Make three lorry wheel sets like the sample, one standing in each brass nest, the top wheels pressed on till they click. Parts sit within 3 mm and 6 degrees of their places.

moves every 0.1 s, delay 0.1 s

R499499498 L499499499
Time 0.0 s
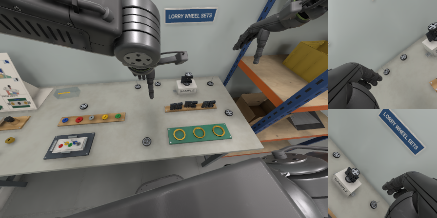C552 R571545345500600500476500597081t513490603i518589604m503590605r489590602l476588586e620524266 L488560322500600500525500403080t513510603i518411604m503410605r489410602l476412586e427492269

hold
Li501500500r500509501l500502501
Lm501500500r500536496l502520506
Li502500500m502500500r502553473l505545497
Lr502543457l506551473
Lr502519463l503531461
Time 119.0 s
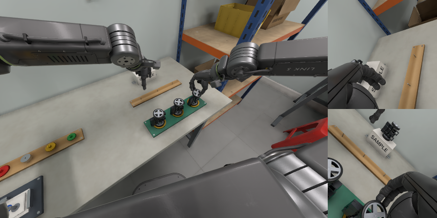C552 R537583340499600500441499581025t513521604i520558605m505558605r492534552l482533547e612519282 L483573344500600501489501401064t513499605i520423606m506422606r492466555l482467550e413518284

Rt500506498m500496499r500500498l500500498
Rt500507498i499496499r500500498
Rr500500498l500500498
Rt501507499i499494499m500495499r500501498l500501498
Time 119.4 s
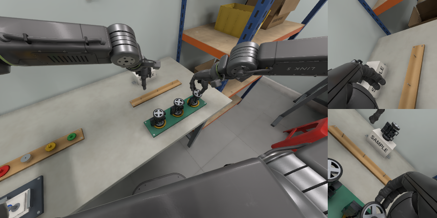C552 R537582340499600500441499581019t513524603i520556605m505556604r492533550l482533545e612519282 L483573344500600501489501401064t513499605i520423606m506422606r492466555l482467550e413518284

hold
Rr500501499
Rt501507499i500494499m500495499r500501499l500501499
hold
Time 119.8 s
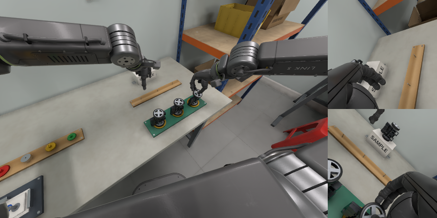C552 R537582340500600500441500581016t513526603i519554605m505554604r492534548l482534544e612519282 L483573344500600501489501401064t513499605i520423606m506422606r492466555l482467550e413518284

Rm500495499
Rt501507498i499493498m500494498r500501499l500501500
hold
hold
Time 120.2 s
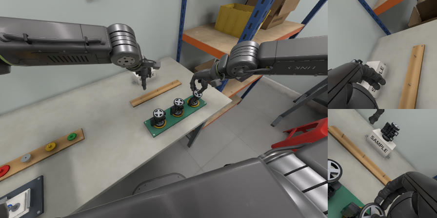C552 R537582340500600500441500581013t513527603i520553605m505553605r492535547l482535543e612519282 L483573344500600501489501401064t513499605i520423606m506422606r492466555l482467550e413518284

hold
hold
R500502499t500505499
R500501499t500497501i500502500m500503500r500499501l501499502
Rt499483503i500515501m500515501r500499503l500499503
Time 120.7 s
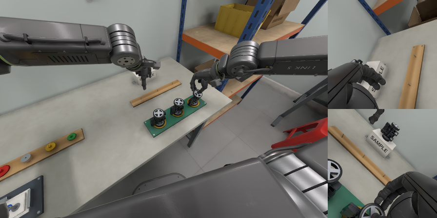C552 R537582340500600500441500581012t513528602i520553605m505553605r492536547l482535543e612519282 L483573344500600501489501401064t513499605i520423606m506422606r492466555l482467550e413518284

R500500499t499475502i501522500m500523501r500498507l501498506
Rt500477501i500519500m500519500
R499497498l500499503
R499497498r500500502
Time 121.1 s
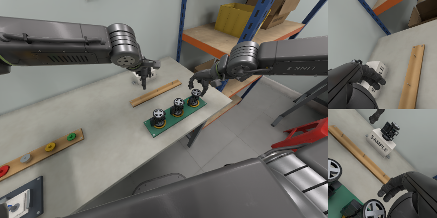C553 R537582340499600500441500581058t513504605i520575606m506575605r492533554l482533549e612519282 L483573344500600501489501401064t513499605i520423606m506422606r492466555l482467550e413518284

Rt500499500l500500501
R500498499
R500498499
hold
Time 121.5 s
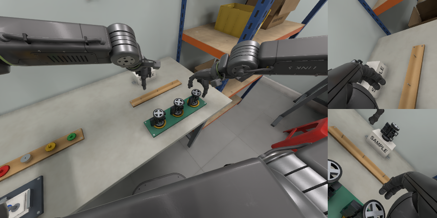C552 R537582340499600500441499581062t513502605i520576606m506576605r492534555l482533550e612519282 L483573344500600501489501401064t513499605i520423606m506422606r492466555l482467550e413518284

hold
hold
hold
hold
